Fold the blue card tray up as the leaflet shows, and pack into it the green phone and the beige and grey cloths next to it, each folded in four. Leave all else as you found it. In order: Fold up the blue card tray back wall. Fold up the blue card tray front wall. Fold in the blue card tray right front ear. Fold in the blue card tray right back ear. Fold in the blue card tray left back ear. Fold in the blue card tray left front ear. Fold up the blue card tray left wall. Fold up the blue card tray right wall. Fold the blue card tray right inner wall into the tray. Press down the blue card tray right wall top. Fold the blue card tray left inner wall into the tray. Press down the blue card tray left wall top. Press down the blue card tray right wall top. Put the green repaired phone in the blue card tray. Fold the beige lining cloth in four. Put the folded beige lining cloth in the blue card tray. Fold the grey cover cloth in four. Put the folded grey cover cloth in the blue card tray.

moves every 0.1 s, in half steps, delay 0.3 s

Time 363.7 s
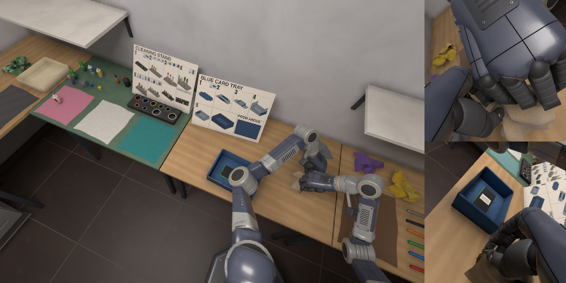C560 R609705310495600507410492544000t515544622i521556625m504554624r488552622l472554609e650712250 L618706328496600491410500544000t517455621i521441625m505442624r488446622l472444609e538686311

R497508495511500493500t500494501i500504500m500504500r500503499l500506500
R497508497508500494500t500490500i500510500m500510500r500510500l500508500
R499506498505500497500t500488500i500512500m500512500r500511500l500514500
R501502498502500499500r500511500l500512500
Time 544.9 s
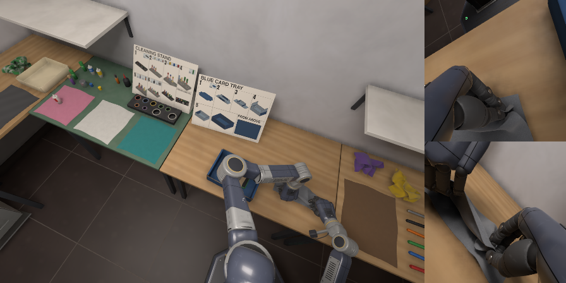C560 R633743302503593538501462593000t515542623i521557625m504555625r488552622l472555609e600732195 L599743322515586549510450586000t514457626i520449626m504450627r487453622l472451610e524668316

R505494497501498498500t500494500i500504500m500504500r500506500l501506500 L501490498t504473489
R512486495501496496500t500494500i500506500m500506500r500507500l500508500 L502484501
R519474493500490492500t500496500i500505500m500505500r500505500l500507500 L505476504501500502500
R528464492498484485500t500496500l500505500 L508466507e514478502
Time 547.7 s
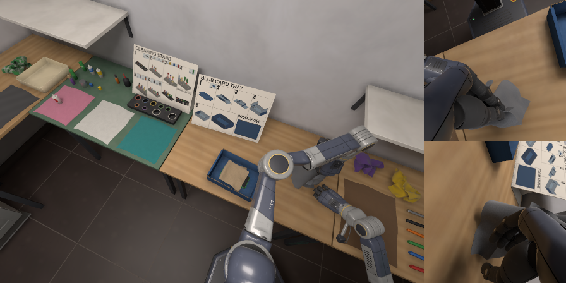C560 R641729309535581548419500559031t515524624i521570625m504570625r488570622l472573610e667723208 L619690335501584554514446583000t514457625i520449626m504450627r487453622l472451610e554641309

hold
R498498499
hold
hold
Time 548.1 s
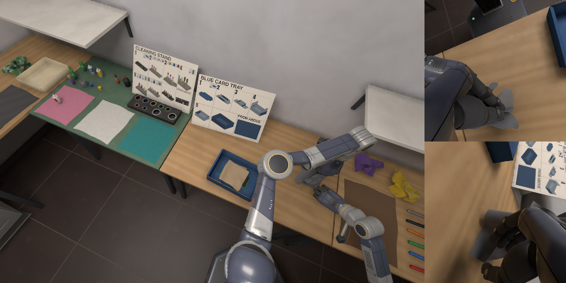C560 R641729308535581548419499559031t515524624i521570625m504570625r488570622l472573610e667724207 L619691335501584554514446583000t514457625i520449626m504450627r487453622l472451610e554641309

hold
hold
hold
hold
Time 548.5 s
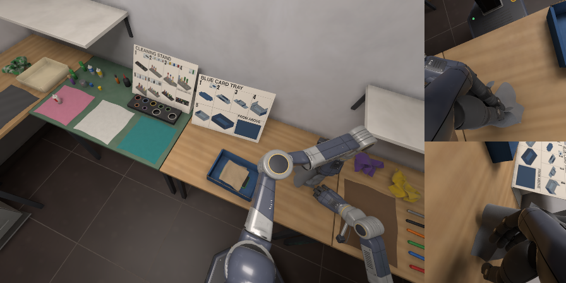C560 R641729308535581548419499559031t515524624i521570625m504570625r488570622l472573610e667724208 L619691335501584554514446583000t514457625i520449626m504450627r487453622l472451610e554641309

hold
hold
hold
hold
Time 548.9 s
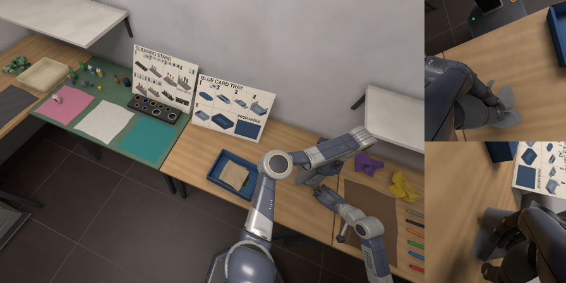C560 R641729308535581548419499559031t515524624i521570625m504570625r488570622l472573610e667724208 L619691335501584554514446583000t514457625i520449626m504450627r487453622l472451610e554641309

hold
hold
hold
hold
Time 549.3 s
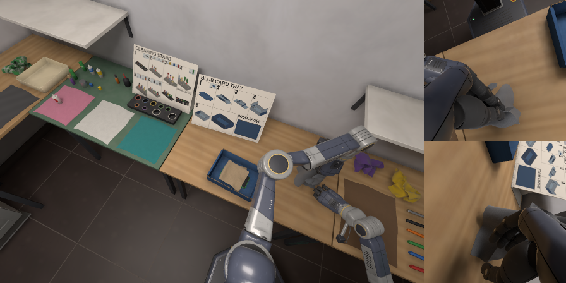C560 R641729308535581548419499559031t515524624i521570625m504570625r488570622l472573610e667724208 L619691335501584554514446583000t514457625i520449626m504450627r487453622l472451610e554641309

hold
hold
hold
hold
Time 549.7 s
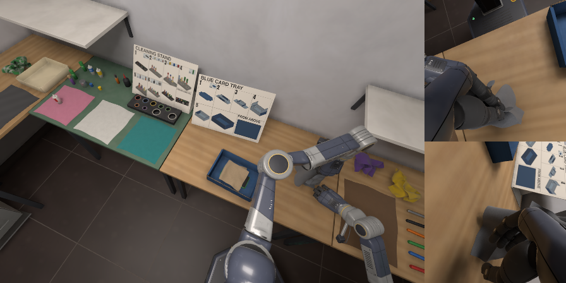C560 R641729308535581548419499559031t515524624i521570625m504570625r488570622l472573610e667724208 L619691335501584554514446583000t514457625i520449626m504450627r487453622l472451610e554641309

hold
hold
hold
hold
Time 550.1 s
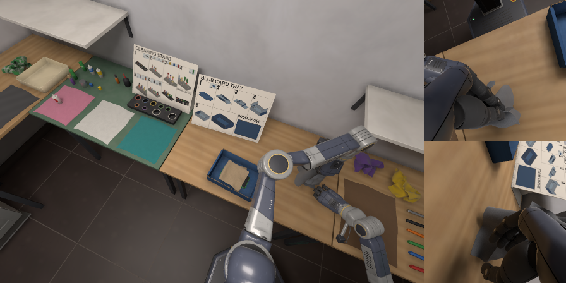C560 R641729308535581548419499559031t515524624i521570625m504570625r488570622l472573610e667724208 L619691335501584554514446583000t514457625i520449626m504450627r487453622l472451610e554641309

hold
hold
hold
hold
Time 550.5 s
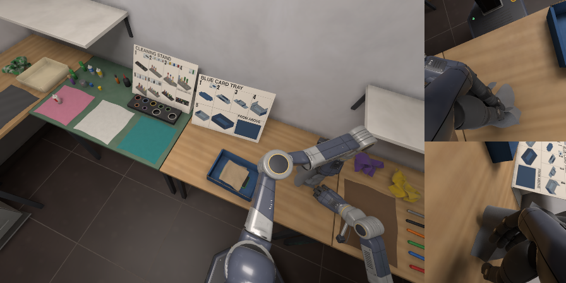C560 R641729308535581548419499559031t515524624i521570625m504570625r488570622l472573610e667724208 L619691335501584554514446583000t514457625i520449626m504450627r487453622l472451610e554641309

hold
hold
hold
hold
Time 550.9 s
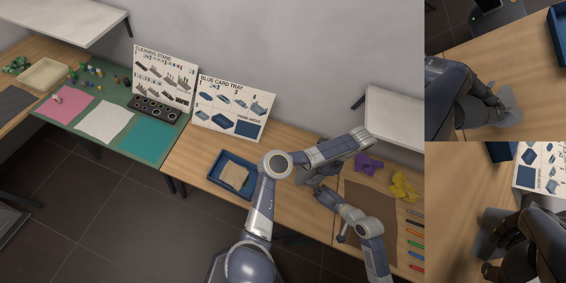C560 R641729308535581548419499559031t515524624i521570625m504570625r488570622l472573610e667724208 L619691335501584554514446583000t514457625i520449626m504450627r487453622l472451610e554641309

hold
hold
hold
hold
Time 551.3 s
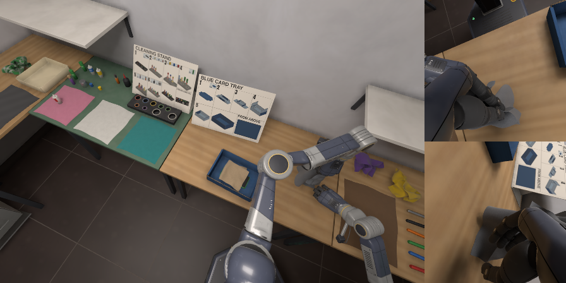C560 R641729308535581548419499559031t515524624i521570625m504570625r488570622l472573610e667724208 L619691335501584554514446583000t514457625i520449626m504450627r487453622l472451610e554641309

hold
hold
hold
hold
hold
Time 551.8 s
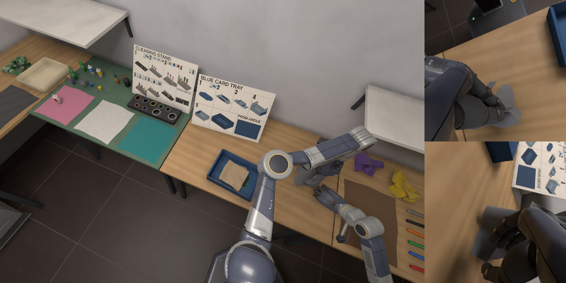C560 R641729308535581548419499559031t515524624i521570625m504570625r488570622l472573610e667724208 L619691335501584554514446583000t514457625i520449626m504450627r487453622l472451610e554641309

hold
R499498498501498498500 L497498497500496500500
R497498495502498499500 L497498497500490500500
R495496490505498497500 L498496499500484500500
R493494488507496496500 L499496498500478500500
R493492489510496495500 L499496498500474500500
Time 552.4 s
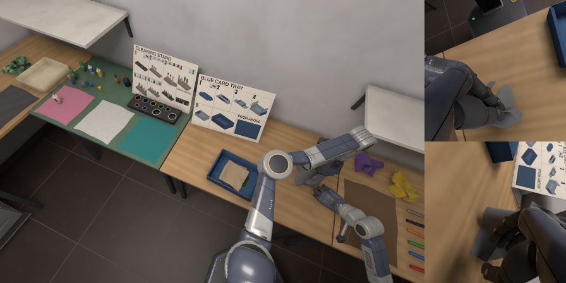C560 R641729308535580548419500559031t515524624i521570625m504570625r488570622l472573610e667723207 L619691335500584554513446583000t514457625i520449626m504450627r487453622l472451610e554641309

R493490489510496495500 L498496499500472500500
R492490491508496494500 L498496499500470500500
R492490493508496494500 L498498499500470500500
R489490495510496495500 L498496499501470498500e504498499
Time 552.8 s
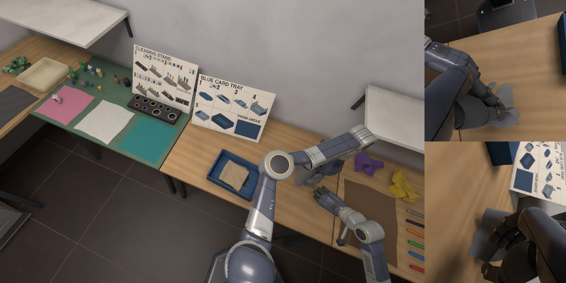C560 R640728306536576554417499556031t515524624i521570625m504570625r488570622l472573610e663726203 L618690335490584553497447584000t514457625i520448626m504450627r487453622l472451610e555642309

R487488494510494495500 L498496501502470499500
R487486496510494495500 L496496501502470501500
R486486498510496495500 L496496499500470500500
R486486498510496495500 L496496501500470500500
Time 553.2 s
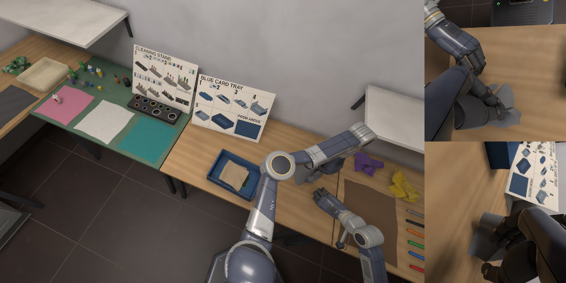C560 R638725305537570561415498553031t515524624i521570625m504570625r488570622l472573610e661727200 L618689335478584549477446581000t514457625i520448626m504450627r487453622l472451610e556641308

R486486498510496495500 L495496503500470500500e503496497
R486484498510496495500 L498496501500470500500
R485484500508494494500 L498494501501470498500
R487484502510494495500 L498494499501470498500
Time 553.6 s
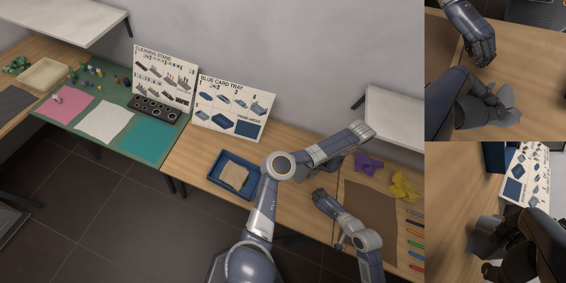C560 R636722305537564567413498550031t515524624i521570625m504570625r488570622l472573610e658728198 L617689335467584543460446574000t515457625i520448626m504450627r487453622l472451610e557641308

R484482506512494493500 L496494501500470500500
R481482515515494492500 L496496501500470500500
R480480525515492492500 L496496501502470501500
R480478532515492492500 L495496503502470501500
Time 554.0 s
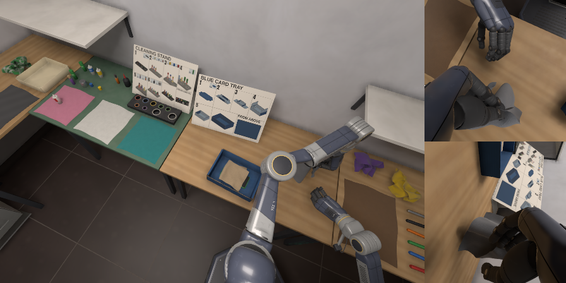C560 R633719306537558572412498547031t515524624i521570625m504570625r488570622l472573610e658729198 L617688335459584535445446564000t515457625i520448626m504450627r487453622l472451610e556641308

R476478537515492492500 L497496503500472500500e501496498
R477478535513494491500 L498496501500474500500
R480480532512494493500 L498496499500476500500
R484484524509496497500 L497496497500482500500
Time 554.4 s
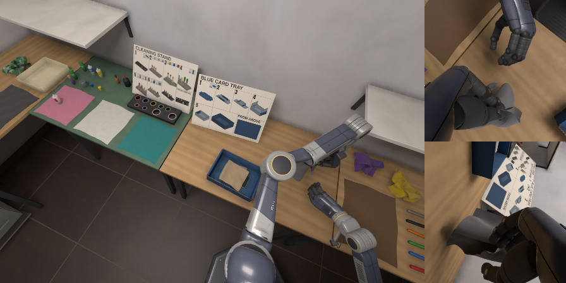C560 R629714312536548580409499542031t515524624i521570625m504570625r488570622l472573610e660728201 L616687336452584525432446549000t515457625i520448626m504450627r487453622l472451610e556641308

R489490516507498498500 L497498497500488500500
R492494506
hold
hold
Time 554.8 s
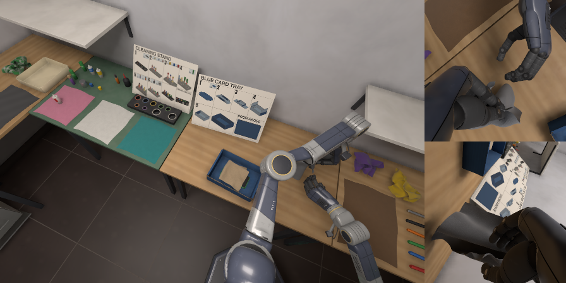C560 R625710319535539585408500538031t515524624i521570625m504570625r488570622l472573610e662726209 L616687336448584516425446537000t515457625i520448626m504451627r487453622l472451610e556640308

hold
hold
hold
hold
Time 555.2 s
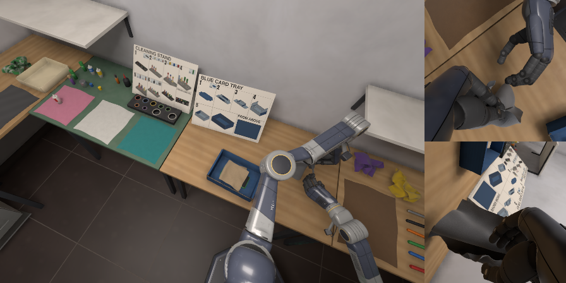C560 R624709320535538586407499538031t515524624i521570625m504570625r488570622l472573610e662726209 L616687336447584515424446535000t515457625i520448626m504451627r487453622l472451610e556640308

hold
hold
hold
hold
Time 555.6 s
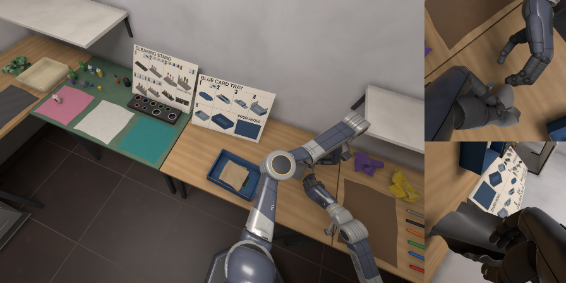C560 R624709320535538586407499538031t515524624i521570625m504570625r488570622l472573610e662726209 L616687336447584515424446535000t515457625i520448626m504451627r487453622l472451610e556640308

hold
hold
hold
hold
hold
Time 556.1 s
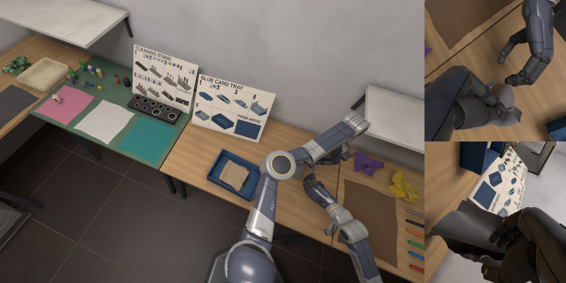C560 R624709320535538586407499538031t515524624i521570625m504570625r488570622l472573610e662726209 L616687336447584515424446535000t515457625i520448626m504451627r487453622l472451610e556640308

hold
hold
hold
hold
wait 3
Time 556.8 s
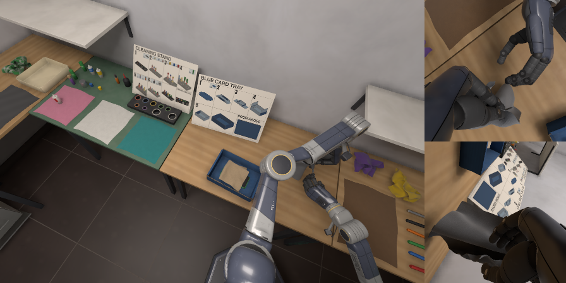C560 R624709320535538586407499538031t515524624i521570625m504570625r488570622l472573610e662726209 L616687336447584515424446535000t515457625i520448626m504451627r487453622l472451610e556640308

hold
hold
hold
hold
hold
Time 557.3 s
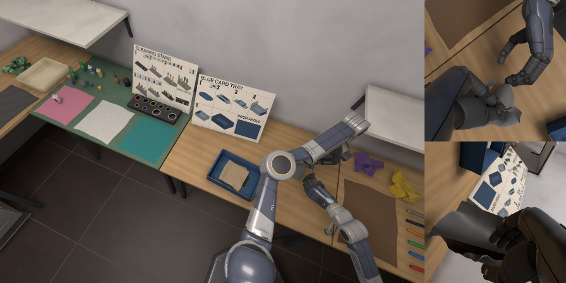C560 R624709320535538586407499538031t515524624i521570625m504570625r488570622l472573610e662726209 L616687336447584515424446535000t515457625i520448626m504451627r487453622l472451610e556640308

hold
hold
hold
hold
hold
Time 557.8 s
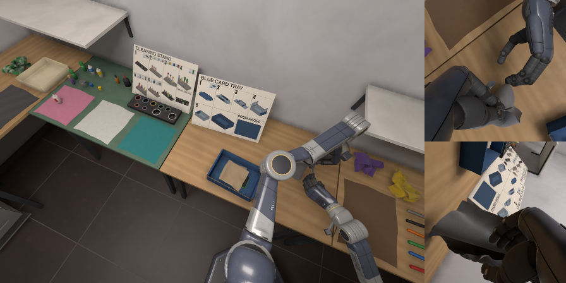C560 R624709320535538586407499538031t515524624i521570625m504570625r488570622l472573610e662726209 L616687336447584515424446535000t515457625i520448626m504451627r487453622l472451610e556640308

hold
R499498502499498496500
R501496504498496491500i500501500r500499500l500498500
R503496509495494488500t501505500i500498500m500499500
R504498514493494483500t500502500m500498500r500498500l500498500
R505498518493492481500t501505500m500499500
R506498523491490481500t500500501i500498500m500498500r500498500l500499500
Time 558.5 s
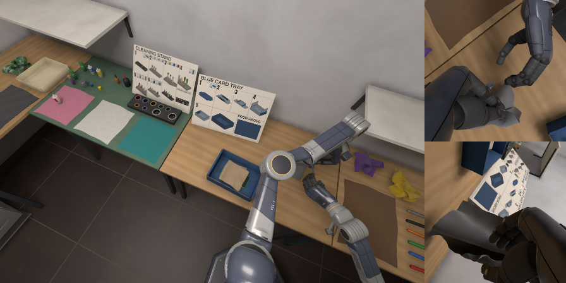C560 R625709321535537586407503536031t515524624i521570625m504570625r488570622l472572610e664724211 L616687336447584515424446535000t515457625i520448626m504451627r487453622l472451610e556640308

R511496526494492484500t500504499m500499500
R512498529497496491500t500499500
R510502530
R510502530i500501500l500499500
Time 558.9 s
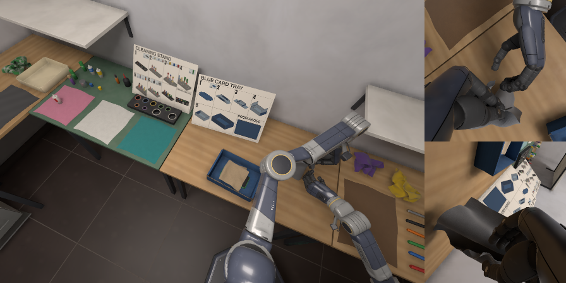C560 R627709326534537586406519529025t515528624i521567625m504568625r488568622l472570610e674715221 L616687336447584515424446535000t515457625i520448626m504451627r487453622l472451610e556640308

R510500524i500500501m500499500
R506500516501500498500
Ri500499500
R500500500
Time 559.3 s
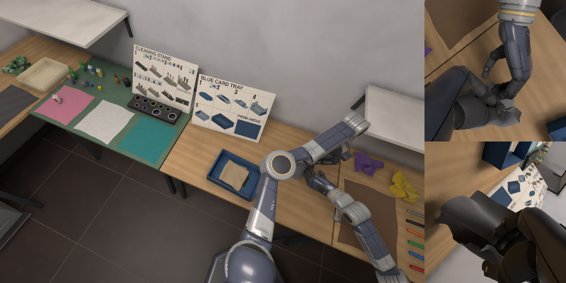C560 R629709333535538586407522528025t515527624i521567625m504568625r488568622l472570610e675711226 L616687336447584515424446535000t515457625i520448626m504451627r487453622l472451610e556640308

hold
hold
hold
hold
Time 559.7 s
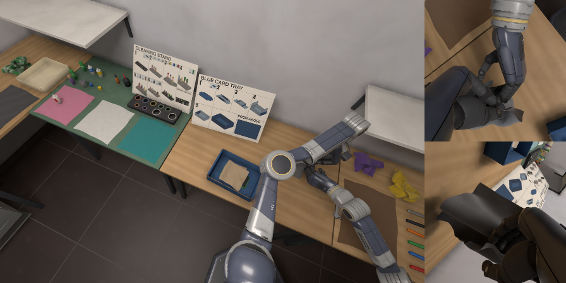C560 R630709335535537586407523528024t515527624i521566625m504567625r488567622l472569610e675711226 L616687336447584515424446535000t515457625i520448626m504451627r487453622l472451610e556640308

hold
hold
hold
hold
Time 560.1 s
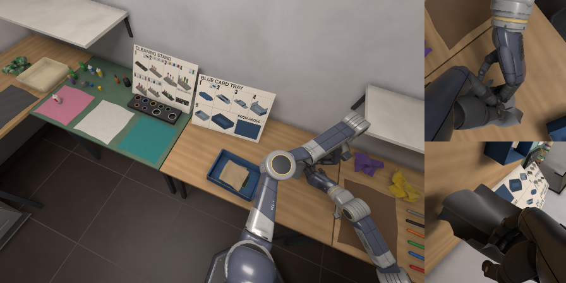C560 R630710335535537586407522528024t515527624i521566625m504567625r488567622l472569610e675711226 L616687336447584515424446535000t515457625i520448626m504451627r487453622l472451610e556640308

hold
hold
hold
hold
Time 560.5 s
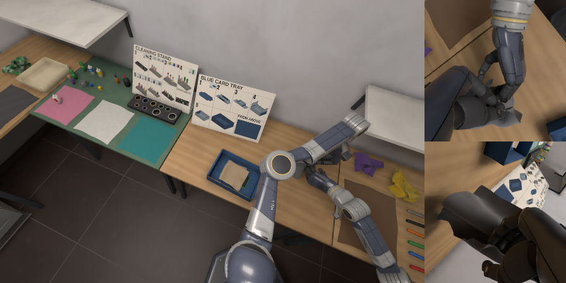C560 R630710335535537586407522528024t515527624i521566625m504567625r488567622l472569610e675711226 L616687336447584515424446535000t515457625i520448626m504451627r487453622l472451610e556640308

hold
Rt500501500i500498500m500498500r500497500l500498500
R498498499t500503500m500499500r500494500l500494500
R498500501t500501500r500498500l500498500
Rt500504499i500498499m500499500r500495500l500495500
Rt500500501i500499500r500502500l500501500
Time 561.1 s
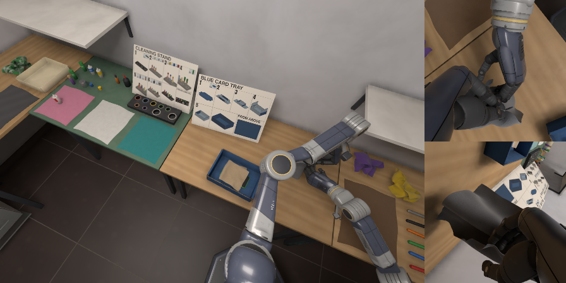C560 R630709335535537586407522528022t515528624i521565625m504565625r488565622l472567610e675711226 L616687336447584515424446535000t515457625i520448626m504451627r487453622l472451610e556640308

Rt500504500i500498500r500497500l500497500
Rt500499501i500501501r500501500l500500499
R498498499t500504499i500499500m500499500r500496500l500496500
Rt501510497i500495498m500496499r500496500l500497500
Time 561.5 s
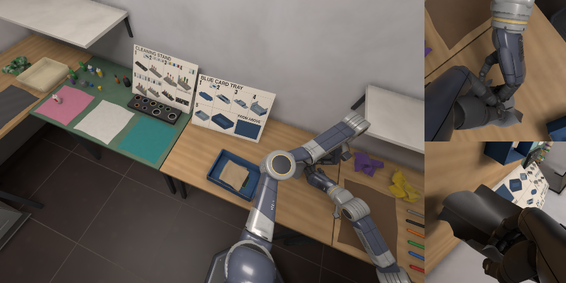C560 R630710335535537586407522528019t515530624i521563625m504565625r488563622l472565610e675711226 L616687336447584515424446535000t515457625i520448626m504451627r487453622l472451610e556640308

R500498500t500501500i500499500m500501500r500499500l500499500
Rt500505499i500497500m500499500r500499500l500499500
Rt499497502i500499501m500497501r500501500l500501500
R498498499t500503499i500499499m500498500r500498500l500499500
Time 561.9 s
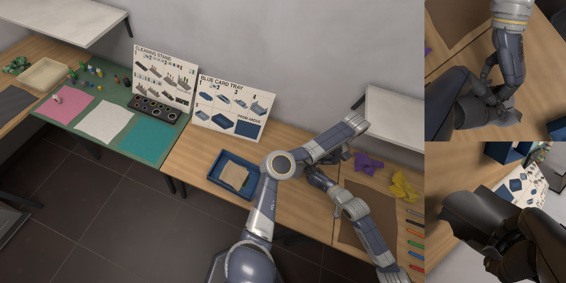C560 R630710335535537586407522528009t516537623i521560624m504562624r488559622l473561609e675711227 L616687336447584515424446535000t515457625i520448626m504451627r487453622l472451610e556640308

Rt499498501i500499500m500499500r500500499l500501500
Rm500499500r500501500
Rt500499501i500500501m500498500r500499500l500498500
Rt500501500m500499500r500496500l500496500
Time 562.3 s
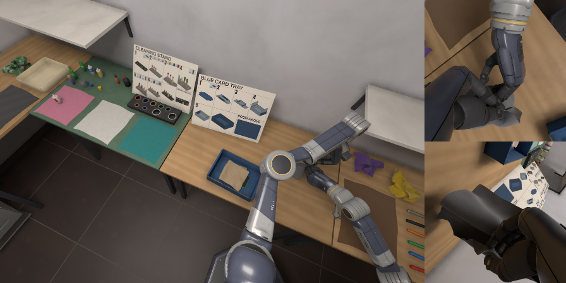C560 R630710335535537586407522528009t515537623i521559625m504561625r488559622l473561609e675711227 L616687336447584515424446535000t515457625i520448626m504451627r487453622l472451610e556640308

R498498499t501508498i500497499m500498499l500495500
Rt500501500i500499500m499500500l500498500
Rt501507498i500496499m500498500r500498500l500498500
Rt501512496i500493498m500497499
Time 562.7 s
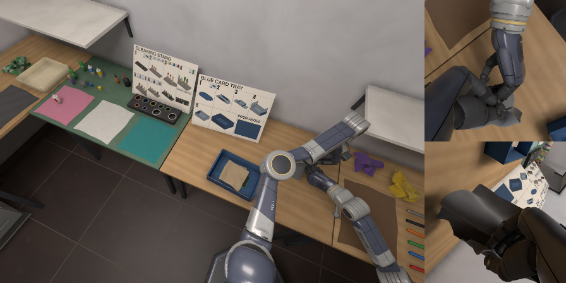C560 R630709335535537586407522528007t515537624i521559625m504560625r488556621l473558609e675711227 L616687336447584515424446535000t515457625i520448626m504451627r487453622l472451610e556640308

Rt502517493i499491496m501495498l500498500
R498500499i499492497r500499500
R500500500m500497499r500499500
hold
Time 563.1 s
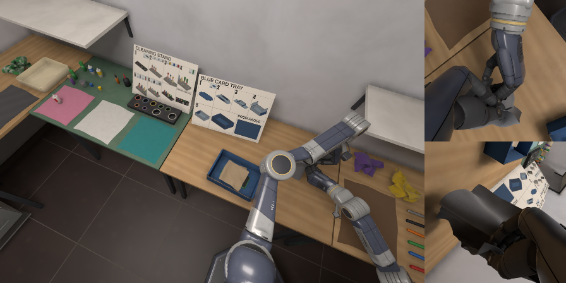C560 R630709336535537586407522528000t516543622i521556625m504557624r488554621l473557609e675711227 L616687336447584515424446535000t515457625i520448626m504451627r487453622l472451610e556640308

Ri500491497
Rr500499500l500499500
hold
hold
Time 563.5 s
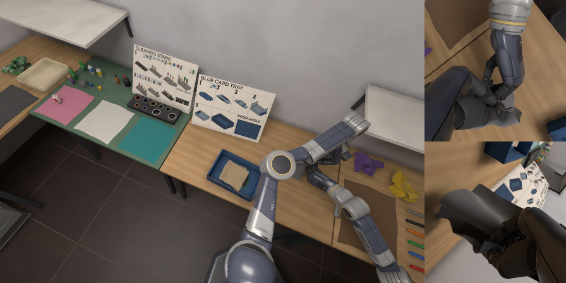C560 R630710336535537586407522528000t515545622i520557625m504555624r488554621l473555609e675711227 L616687336447584515424446535000t515457625i520448626m504451627r487453622l472451610e556640308

hold
R504500495t502512495 L494498498501504498500
R514500489i499490496 L490496497501508498500
R524502484498498499500m500497499 L487496494501516496500
R529502480496496499500 L485496493501522496500
R530500478496496499500 L483496493499526496500e480494504
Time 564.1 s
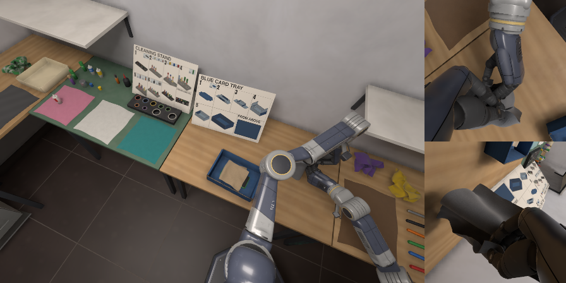C560 R631710335535537586407522528000t516546621i521557625m504555624r488553621l473555609e676711225 L615687336448584516424446537000t515457625i520448626m504451627r487453622l472451610e554640309

R528498475494496498500 L481496492499528496500l500502499
R523498478491496495500 L481496492501530496500
R518498480489494495500 L481496492502530494500
R514496481487492494500 L483496493500530494500
